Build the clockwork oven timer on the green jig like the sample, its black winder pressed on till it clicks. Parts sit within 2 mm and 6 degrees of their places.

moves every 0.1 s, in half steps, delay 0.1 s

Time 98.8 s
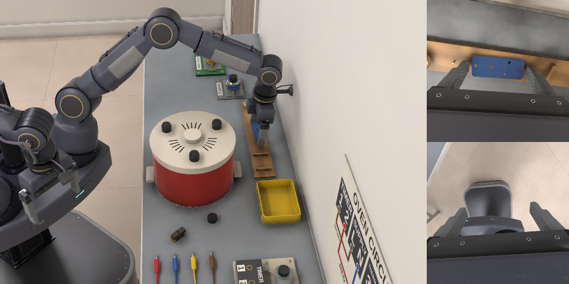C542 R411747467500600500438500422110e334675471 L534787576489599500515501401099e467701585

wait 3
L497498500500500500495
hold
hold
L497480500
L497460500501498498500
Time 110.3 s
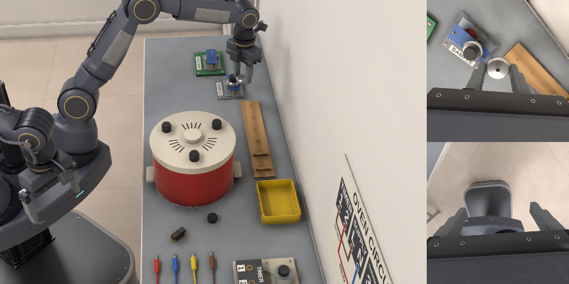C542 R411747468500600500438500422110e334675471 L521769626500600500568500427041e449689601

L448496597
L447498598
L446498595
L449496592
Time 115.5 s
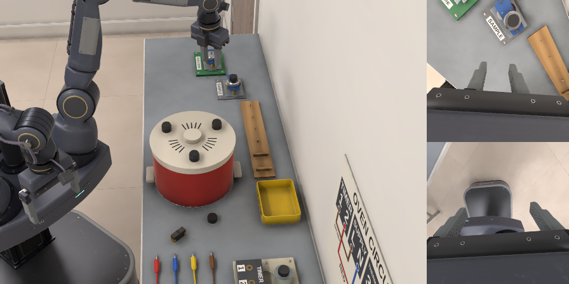C542 R411747467500600500438500422110e334675471 L499752615505600508582501442038e421676600

L498464393503488497500
L498464393505488497500
L500464395505488497500
L500466395503488497500
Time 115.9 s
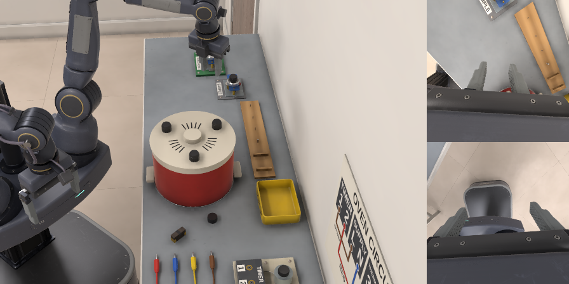C542 R411747467500600500438500422110e334675471 L499744593506599512586500449038e419676600

L500468392503486497500
L498472393505486497500
L500474395505488497500
L499478389504488498500
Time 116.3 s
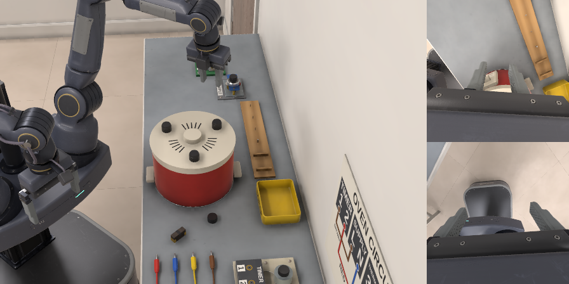C542 R411747467500600500438500422110e334675471 L500739573507599515590500457038e424676599

L499486389504486498500
L498492391504486498500
L498494391505488497500e562518452
L498496391505488497500
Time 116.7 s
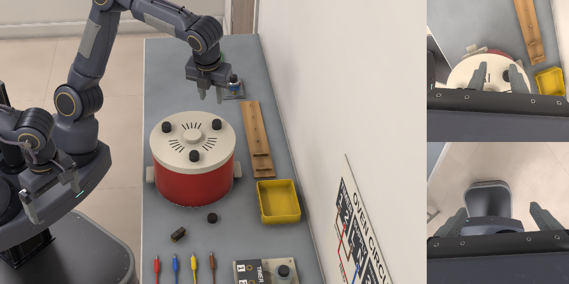C542 R411747467500600500438500422110e334675471 L500736547507598520594500466038e438679589

L498498388504488498500
L498500391504488498500
L498500391504488498500
L498500391506488499500
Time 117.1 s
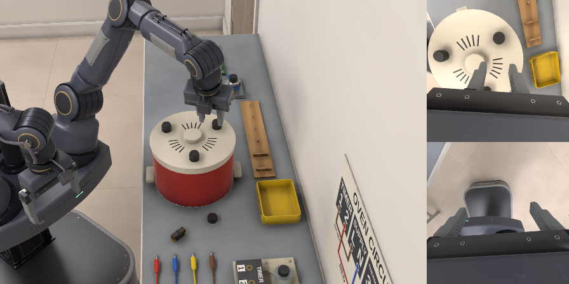C542 R411747467500600500438500422110e334675471 L500736524506597524597500475038e449685572

L498502391506488499500
L498510391504488498500
L498524393504488498500
L500542405505490497500
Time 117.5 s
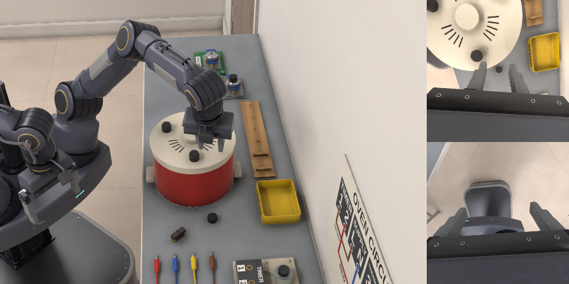C542 R411747467500600500438500422110e334675471 L500739501504596528599500484038e455695549

L499566425504490498500
L498588445504490498500
L499602469504490498500e520542472
L500602484503492500500e523534488
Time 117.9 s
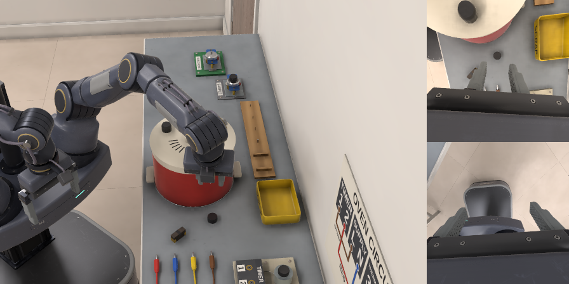C542 R411748467500600500438500422110e334675471 L500756488503595532600500491038e457706536

L500592500503492500500e521526499
L499578504503494500500
L498560506
L499540504500498500500
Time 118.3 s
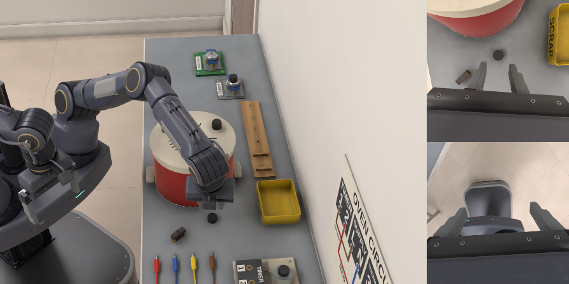C542 R411747467500600500438500422110e334675471 L501773488502594535600500495038e461710536

L499520504
hold
L499498502
hold
hold
